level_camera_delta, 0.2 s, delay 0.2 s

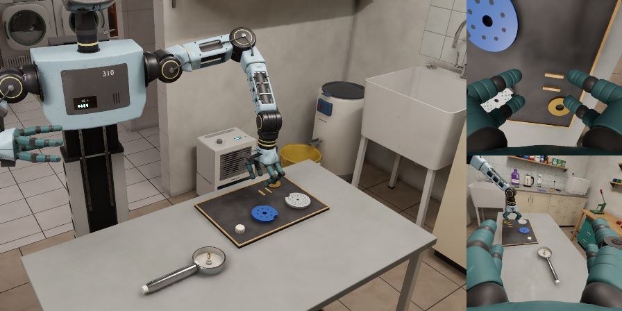R -405 532 1008, 96 7 27, 28 -18 -94, 112, tips 19 -66 131, 19 66 131, -19 66 131, -19 -66 131. L 131 858 1385, -2 100 -6, -67 3 74, 47, tips 19 32 115, 19 -32 115, -19 -32 116, -19 32 115. Base. Camera 932, 2 48 88, 100 -3 0

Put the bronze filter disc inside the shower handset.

R500500501500500500500 L544518585506512497501t500501500i500500500m500500500r500500500 B500500500
